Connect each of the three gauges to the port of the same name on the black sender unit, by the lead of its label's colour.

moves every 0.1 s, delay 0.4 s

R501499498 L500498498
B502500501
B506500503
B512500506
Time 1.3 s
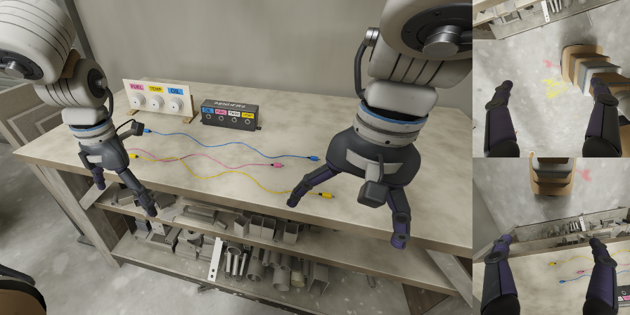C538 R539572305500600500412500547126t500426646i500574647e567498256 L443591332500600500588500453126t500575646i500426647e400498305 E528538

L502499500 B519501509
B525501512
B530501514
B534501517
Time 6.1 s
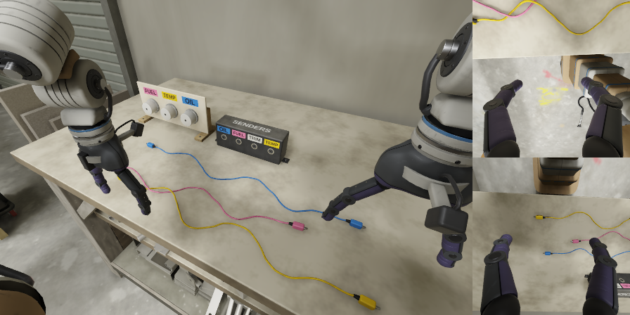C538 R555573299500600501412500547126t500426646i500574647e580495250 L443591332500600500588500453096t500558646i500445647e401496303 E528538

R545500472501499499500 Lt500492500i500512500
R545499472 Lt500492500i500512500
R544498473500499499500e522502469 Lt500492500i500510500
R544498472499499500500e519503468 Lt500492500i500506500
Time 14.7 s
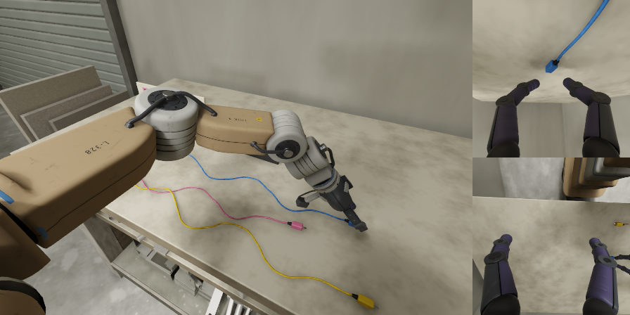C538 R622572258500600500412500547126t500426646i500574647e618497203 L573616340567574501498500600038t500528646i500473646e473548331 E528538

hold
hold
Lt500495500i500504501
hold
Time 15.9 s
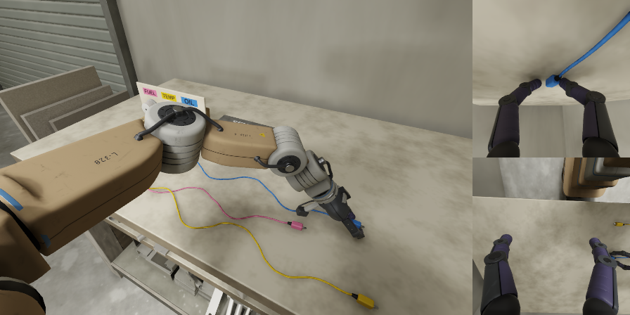C538 R622572258500600500412500547126t500426646i500574647e618498204 L574623340567574501499500600027t500520646i500477647e474553330 E528538

Lt500495500i500507499
Lt500499499i500503499
Lt500487494i500520492
Lt500476486i500537479
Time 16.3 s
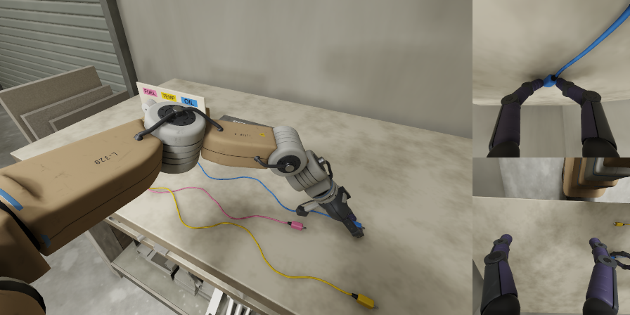C538 R622572258500600500412500547126t500426646i500574647e618497204 L574623340567574501499500600019t500515646i500479647e474553330 E528538

Lt500469480i500546468
hold
L498499500t500472482i500545469
hold
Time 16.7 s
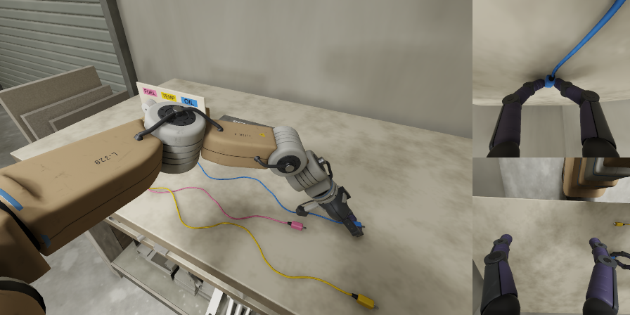C538 R622572258500600500412500547126t500426646i500574647e618497204 L574623340567574501498500600011t500510645i500483646e474553330 E528538

Lt500473483
hold
hold
hold
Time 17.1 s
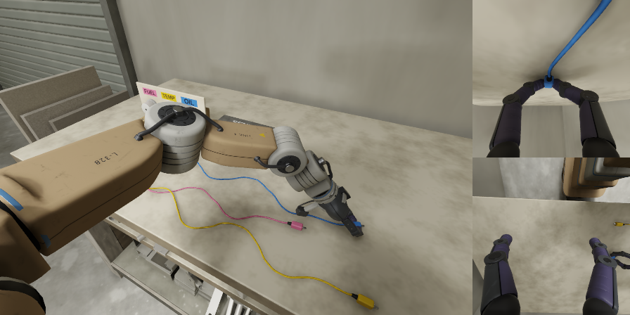C538 R622572258500600500412500547126t500426646i500574647e618497203 L574623340567574501498500600008t500508644i500483646e474553330 E528538

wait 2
L497489500500498500500
L495478502500495500500
L491471508500492500500t500477487i500540475e494480505
L485468514500490500500t500483491i500533482
L477472522499489500500t500489495i500525488
L470479530499488500500t500489496i500524489
L466487534500488500500
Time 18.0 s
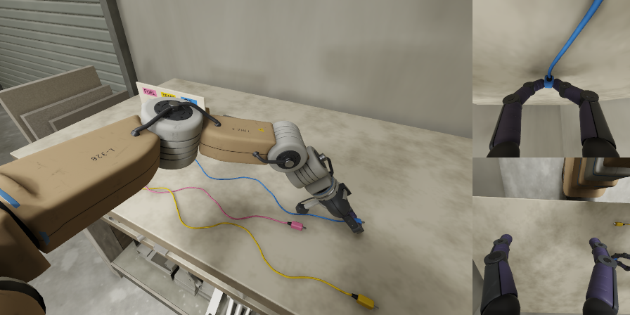C538 R622572258500600500412500547126t500426646i500574647e618497203 L573619341567575504495500600008t500508644i500483646e473550331 E528538

L465492535500488500500
L464496534500488500500t500487494
L462498534500488500500
L461499534500488501500e476498504
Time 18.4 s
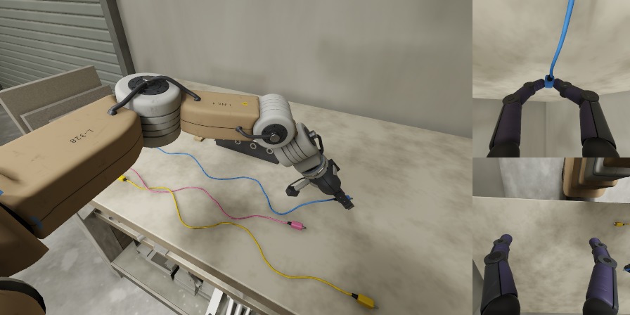C538 R622572258500600500412500547126t500426646i500574647e618497203 L566608349565575513481500598009t500509644i500483646e464542335 E528538

L461499531500488501500e478497503
L459499530500487500500e476499503
L457500529500486500500e476499502
L457499526500487500500
